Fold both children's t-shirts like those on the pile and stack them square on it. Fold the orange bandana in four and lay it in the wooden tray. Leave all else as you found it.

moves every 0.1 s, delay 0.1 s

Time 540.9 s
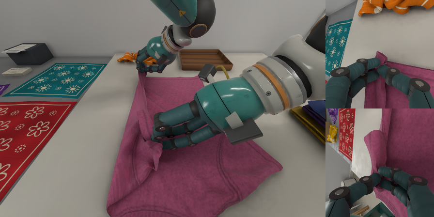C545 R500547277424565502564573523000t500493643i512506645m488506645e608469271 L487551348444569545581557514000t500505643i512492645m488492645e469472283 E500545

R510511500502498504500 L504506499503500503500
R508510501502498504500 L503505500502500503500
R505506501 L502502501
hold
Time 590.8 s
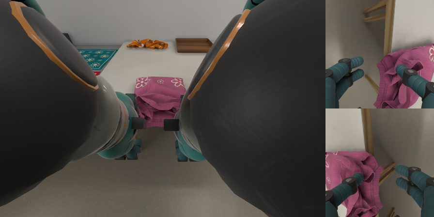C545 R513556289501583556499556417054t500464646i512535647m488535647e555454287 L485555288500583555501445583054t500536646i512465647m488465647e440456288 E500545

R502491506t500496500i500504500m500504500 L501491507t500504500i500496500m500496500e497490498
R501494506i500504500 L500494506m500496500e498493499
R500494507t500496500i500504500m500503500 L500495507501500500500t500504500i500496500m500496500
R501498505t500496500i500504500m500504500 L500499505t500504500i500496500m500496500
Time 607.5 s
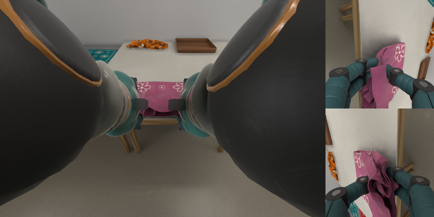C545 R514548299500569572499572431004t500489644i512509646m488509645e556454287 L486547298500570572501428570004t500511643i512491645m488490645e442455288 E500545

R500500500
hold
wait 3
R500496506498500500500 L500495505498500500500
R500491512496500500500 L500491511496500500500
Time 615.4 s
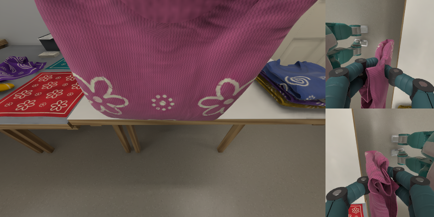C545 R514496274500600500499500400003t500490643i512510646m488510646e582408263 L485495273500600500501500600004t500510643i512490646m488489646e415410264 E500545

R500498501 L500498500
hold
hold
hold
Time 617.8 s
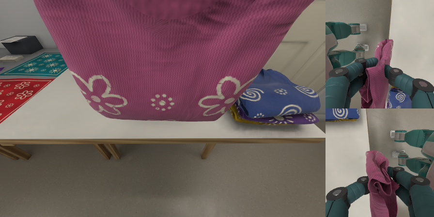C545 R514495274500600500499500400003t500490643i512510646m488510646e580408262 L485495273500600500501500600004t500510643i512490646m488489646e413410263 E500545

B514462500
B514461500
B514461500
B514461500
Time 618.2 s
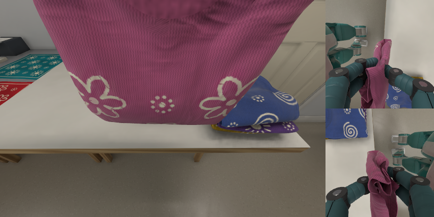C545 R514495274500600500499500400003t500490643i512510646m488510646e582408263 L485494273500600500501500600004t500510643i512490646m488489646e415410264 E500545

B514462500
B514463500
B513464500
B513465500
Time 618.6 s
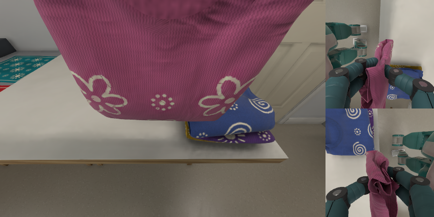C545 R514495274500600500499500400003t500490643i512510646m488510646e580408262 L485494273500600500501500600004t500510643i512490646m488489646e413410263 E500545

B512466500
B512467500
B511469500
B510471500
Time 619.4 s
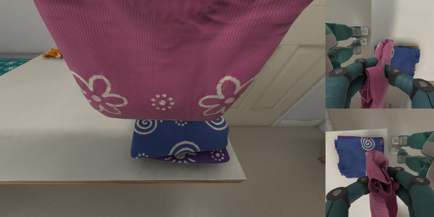C545 R514495274500600500499500400003t500490643i512510646m488510646e581408262 L485494273500600500501500600004t500510643i512490646m488489646e414410263 E500545

B506483500
B505486500
B504488500
B503491500
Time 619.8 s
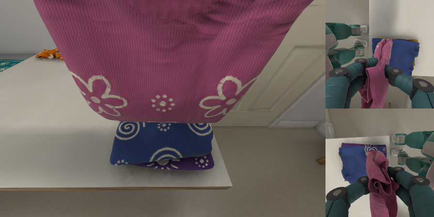C545 R514495274500600500499500400003t500490643i512510646m488510646e581408262 L485494273500600500501500600004t500510643i512490646m488489646e414410264 E500545

B502494500
hold
hold
hold
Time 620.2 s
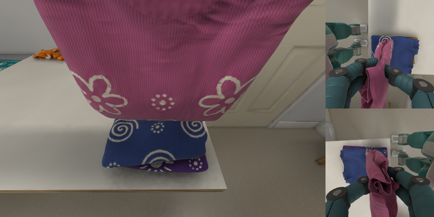C545 R514495274500600500499500400003t500490643i512510646m488510646e582408263 L485494273500600500501500600004t500510643i512490646m488489646e415410264 E500545

hold
hold
hold
R499496490 L499497490
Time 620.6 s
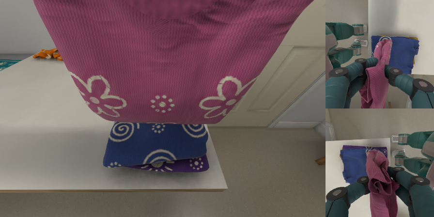C545 R514495274500600500499500400003t500490643i512510646m488510646e582408263 L485494273500600500501500600004t500510643i512490646m488489646e415410264 E500545

R498497481498500500500 L498497481498500500500
R498501479497500500500 L499501479497500500500
R499506482496500500500 L499506482496500500500
R499508485496500500500 L499509486496500500500t500487494
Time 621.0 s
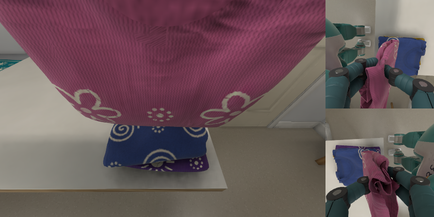C545 R514496266500600496499496400003t500490643i512510646m488510646e581407262 L484495265500600496501504600004t500510643i512490646m488489646e414409263 E500545

R498509489496500500500 L499510489495500500500
R499512494495500500500 L499513494495500500500
R500517499495500500500 L499517499496501500500
R500522503496500500500 L500523503496500500500
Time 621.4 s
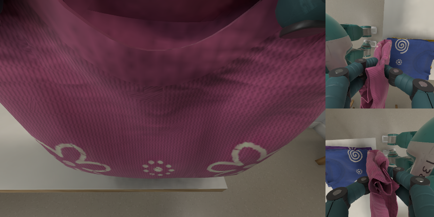C545 R513500262500600490499490400003t500490643i512510646m488510646e580409264 L484500261500600490501510600004t500510643i512490646m488489646e415411265 E500545

R500525505496500500500 L500526506496500500500
R500523509494500501500 L499524510495500500500
R500519515493501501500 L499519515493500500500
R500516521492500500500 L499516522492500500500e501520512
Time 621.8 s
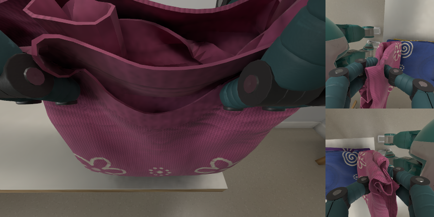C545 R513511266500598481499481402003t500491643i512510646m488510646e579419272 L484511266500598481501519598003t500510643i512490646m488489646e416420273 E500545

R500515527491500500500 L499515527491500500500e502521512
R500514530491500500500 L499514530491500500500
R500514531492500500500 L499515531492500500500i500513494
R500514529492500500500 L500515529492500500500
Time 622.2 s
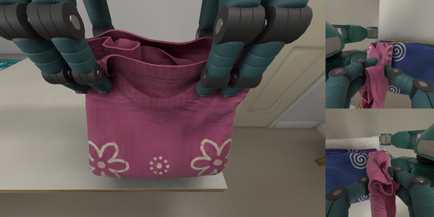C545 R513517277500595469499469405003t500491643i512510646m488510646e579428277 L484516276500595469501531595003t500510643i512489646m488489646e417428277 E500545

R500515526492500500500 L500516526492500500500
R500516523493500500500 L500516523493500500500
R500516521494500500500 L499516521494500500500
R500515520494500500500 L500515519494500500500
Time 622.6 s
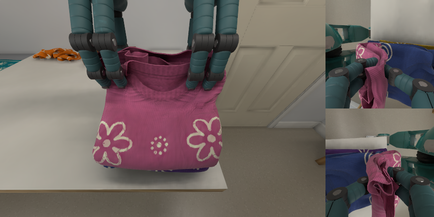C545 R514524288499591458499458409003t500491643i512510646m488510646e575439282 L484523287500591458501542591003t500509642i512490646m488489646e421439282 E500545

R500514518494500500500 L500514518494500500500
R500513516495500500500 L500514516495500500500
R500513514495500500500 L500513515496500500500
R500513513496500500500 L500513513496500501500
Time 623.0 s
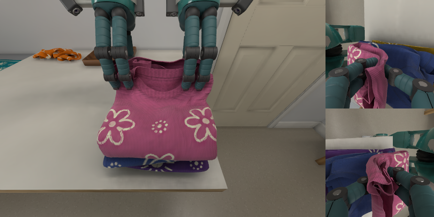C545 R514530295499586450499450414003t500491643i512510646m488510646e571449285 L484529295500586450502550586003t500509642i512489646m488489646e426448286 E500545

R500513512497500500500 L500513511496500501500
R500512510497500500500 L500512510497500500500
R501511509497500500500 L500511509497500500500
R500507505 L501507505
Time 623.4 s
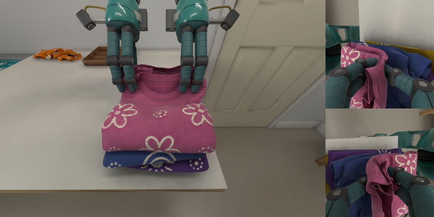C545 R514535300499583445499445417003t500491643i512510646m488510646e566456286 L484535300499583445501555583003t500509642i512489646m488489646e431456287 E500545

R500503501
hold
hold
hold
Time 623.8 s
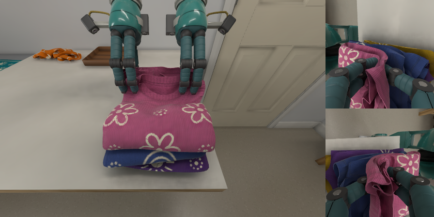C545 R514536301499583444499444417003t500491643i512510646m488510646e564459287 L485536300499583444501556583003t500509642i512489646m488489646e433458288 E500545

R500500500499500500500
L500501500
L500502499
L500503499
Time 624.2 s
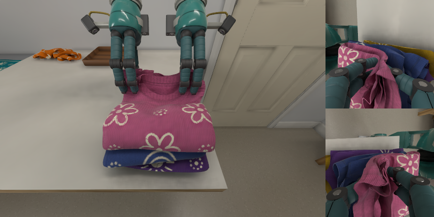C545 R514536301499583444499444417003t500491643i512510646m488510646e564459287 L485536300499583444501556583003t500509642i512489646m488489646e433458288 E500545

hold
hold
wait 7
R500499500t500512495i500487494m500488495 L500498500t500488495
R500498500t500511496i500488495m500489496 L500497499i500512495
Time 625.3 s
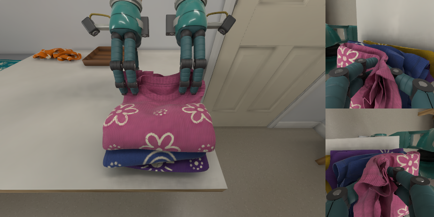C545 R514536301499583444499444417003t500491643i512510646m488510646e564459287 L485537300499583444501556583003t500509642i512489646m488489646e433458288 E500545

R500498499t500507498i500492497m500493497 L500497499t500492497i500508496m500509496
R500499499t500498501i500500499m500500499 L500498500499500500500t500502501i500500499m500500499
R500499500t500491502i500507500m500507500 L500498500t500509503i500493500m500494500
R500499500t500492502i500505500m500505500 L500498500t500509503
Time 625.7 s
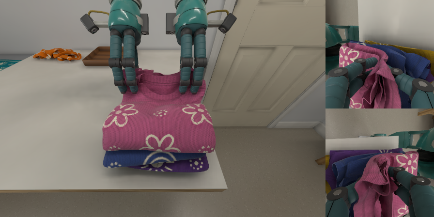C545 R514536301499583444499444417008t500488644i512513647m488513646e564458287 L485535300499582443501557582008t500512644i512488646m488487646e433458288 E500545

R500499500499500500500t500487501i500511500m500511500 Lt500513502i500489501m500490501
Rt500494500i500505500m500504500 L500499500t500506501i500495501m500495501
R500500500t500493500i500507500m500507500 Lt500506500i500494500m500494500
R500500502501500499500t500497500i500503500 L500500502
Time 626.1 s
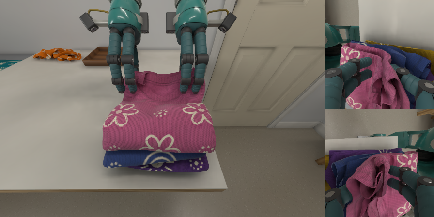C545 R514535301499582443499443418026t500478645i512521647m488520646e564459287 L485535300499582443501557582026t500522646i512479647m488479647e433458288 E500545

R500500506502500499500t500498500m500503500 L500500506502500500500
R500500510502500500500 L500500510
R500500513503500500500 L500500513502500500500
R500501515503500500500i500501500m500501500 L500500515503500500500m500499500
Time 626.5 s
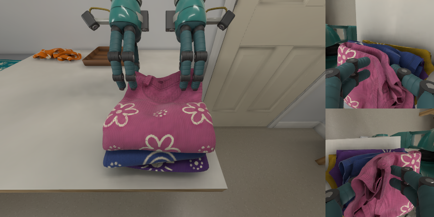C545 R514535305500584446498446416031t500475645i512523647m488523646e562459287 L485535304499584445501555584031t500525646i512476646m488477646e435458288 E500545

R500500516502500500500 L500500517503500500500
R500500516502500500500 L500500517503500500500
R500500516504500500500 L500500515504500500500
R500500515505500500500 L500500514505500500500
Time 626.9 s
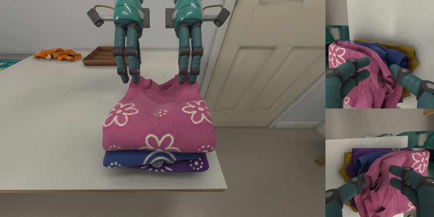C545 R514536311500586448499448414032t500475645i512524647m488524647e559460287 L485535310500586448501552586032t500525646i512476646m488476646e438459288 E500545

R500500515505500500500 L500500515505500500500
R500502515506500500500t500499500 L500501516505500500500t500501500i500499500
R500502515506500500500 L500501515506500500500
R500500514506500500500 L500500514506500500500
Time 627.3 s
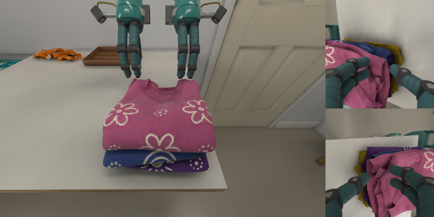C545 R514536319500590456498456410032t500475645i512524647m488524647e556461287 L485536318500590456501544590033t500525646i512476646m488476646e440459288 E500545

R500500512506500500500 L499500512506500500500
R500500509506500500500i500501500m500501500 L499500509506500500500i500499500m500499500
R500499505506500500500 L500499505506500500500
R500496503506500500500e506486499 L500496502506500500500
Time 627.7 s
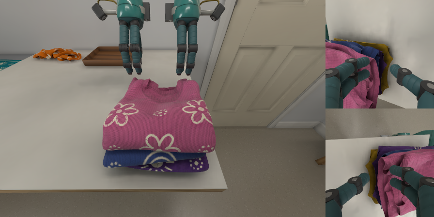C545 R514536323500593464498464407033t500474645i512524647m488525647e556460287 L485536322500593463501537593033t500526646i512475646m488476646e440458288 E500545

R500491501506500500500 L500491501505500500500
R500486500506500500500 L500486500505500500500
R501483499505500500500 L500483500506500500500e492478497
R501482499505500500500 L500482500506500500500
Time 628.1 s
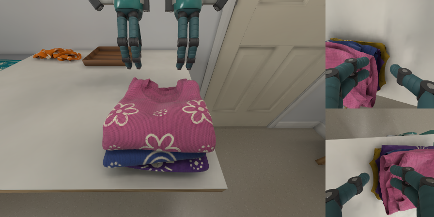C545 R514531324500596472498472404034t500474645i512525647m488525647e560452286 L485531323500596472501528596034t500526646i512475646m488475646e437453287 E500545

R500488500 L500488500
hold
R499501500500500500500
hold
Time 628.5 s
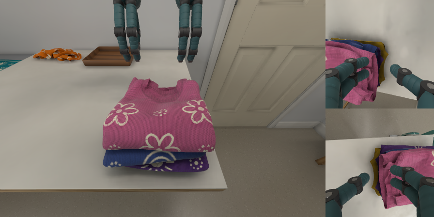C545 R514527324500597476499476403034t500474645i512525647m488525647e562447286 L485527323500597476501524597034t500526646i512475646m488475646e435447287 E500545

hold
R501497489502500500500t500496500i500504500m500504500 L501496489502500500500t500504500i500497500m500496500
R501494479504500500500 L501494478504500500500i500496500
R502492476505500500500t500493500i500507500m500507500 L500492475505500500500t500507500i500493500m500493500
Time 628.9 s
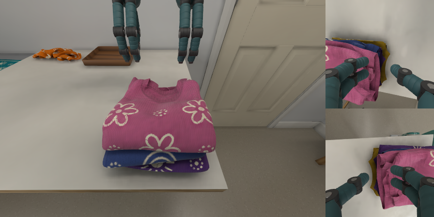C545 R514527320500598478499478402037t500473645i512526647m488527647e564445285 L485526319500597478501522597037t500527646i512474647m488473647e433445286 E500545

R501495476505500500500t500497500i500503500m500503500 L501494475505500500500t500503500i500497500m500497500
R501496478505500500500t500493500i500507500m500507500 L501496477505500500500t500507500i500493500m500493500
R501497479504500500500t500496500i500504500m500503500 L501497478504500500500t500504500i500497500m500497500
R500498479504500500500t500493500i500507500m500507500 L500497479504500500500t500507500i500493500m500493500
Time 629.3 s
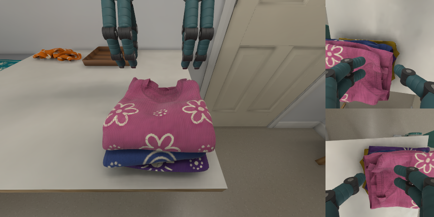C545 R515524309500599487499487401051t500465646i512533647m488533647e572435281 L485524308500599487501513599051t500535646i512467647m488467647e425435282 E500545

R500499480504500500500t500497500i500503500m500503500 L500499480504500500500t500503500i500497500m500497500
R500500480503500500500t500494500i500506500m500507500 L500500479503500500500t500506500i500493500m500493500
R500501479502500500500t500497500i500504500m500504500e502488494 L501501479502500500500t500503500i500496500m500496500
R500502479503500500500t500494500i500506500m500506500 L501501480502500500500t500506500i500494500m500494500
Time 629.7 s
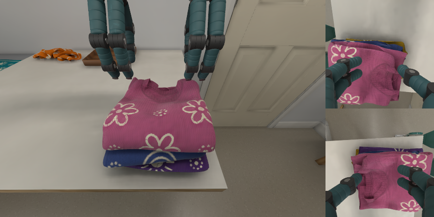C545 R515524301500600492499492400060t500461646i512538647m488538647e574431279 L485523300500600492501508600060t500539646i512462647m488462647e423431280 E500545

R500502480503500500500t500496500m500503500 L500502480502500500500t500504500
R500503483502500500500t500495500i500505500m500505500 L500503482503500499500t500505500i500495500m500495500
R501504486502500500500 L500504486
R500504489502500500500t500496500i500504500m500505500 L500504490502500500500t500504500i500496500m500496500
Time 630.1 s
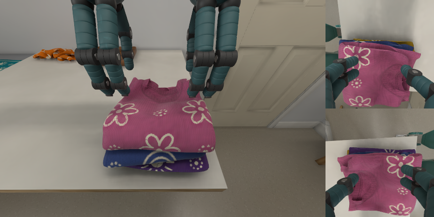C545 R514525293500600496499496400070t500456646i512543647m488543647e574427277 L485525292500600496501504600071t500544646i512457647m488457647e422428278 E500545

R500504494502500500500t500497500m500503500 L501504494502500500500m500497500e505495499
R500506497 L500506496
R500509498 L500509498
R500512499 L500512499
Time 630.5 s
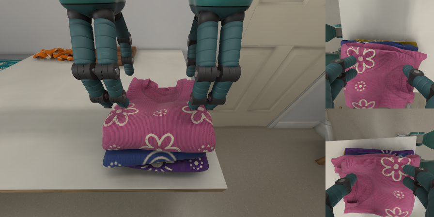C545 R514528291500600498498498400076t500453646i512546647m488546647e573426277 L485527289500600498501502600076t500547646i512454647m488454647e423426278 E500545

R500514500 L500514500
R500515500 L500516500
R500517500 L500517500
R500519500 L500519500
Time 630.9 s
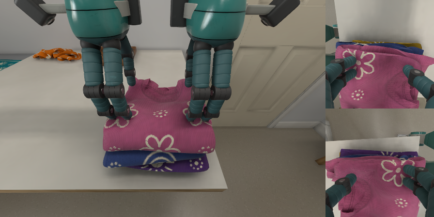C545 R514534291500600498499498400077t500453646i512546647m488546647e572429279 L485534289500600498501502600077t500547646i512454647m488454647e425430280 E500545

R501519500 L500519500
R500512500 L499512500
hold
Li500499500
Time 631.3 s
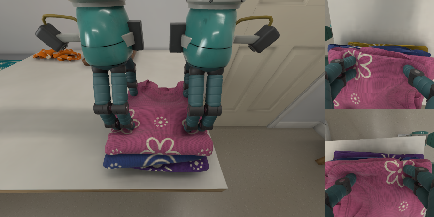C545 R514540291500600498499498400077t500453646i512546647m488547647e570433281 L485539289501600498501502600077t500547646i512454647m488453647e426434282 E500545

hold
Ri500501499
hold
hold
R500487500m500499500 L500487500
